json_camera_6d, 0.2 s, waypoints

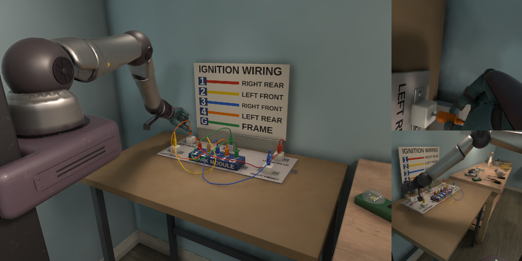R -33 -7 1331, 76 58 30, -13 -31 94, 3, tips 16 32 124, 16 56 126, 7 45 64, -10 42 57, -22 41 52. Base. Camera 503, -5 -94 -33
{"arm": {"position": [-0.033, -0.007, 1.331], "rotation": [-0.639, 0.751, 0.165, -0.127, -0.314, 0.941], "gripper": 0.003, "thumb": [0.016, 0.032, 0.124], "index": [0.016, 0.056, 0.126], "middle": [0.007, 0.045, 0.064], "ring": [-0.010, 0.042, 0.057], "little": [-0.022, 0.041, 0.052]}, "base": [0.000, 0.000, 0.000]}

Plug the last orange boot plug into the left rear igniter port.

{"arm": {"position": [-0.032, 0.000, 1.332], "rotation": [-0.643, 0.747, 0.168, -0.127, -0.320, 0.939], "gripper": 0.000, "thumb": [0.017, 0.038, 0.122], "index": [0.018, 0.049, 0.123], "middle": [0.007, 0.045, 0.064], "ring": [-0.011, 0.042, 0.057], "little": [-0.022, 0.041, 0.052]}, "base": [0.000, 0.000, 0.000]}
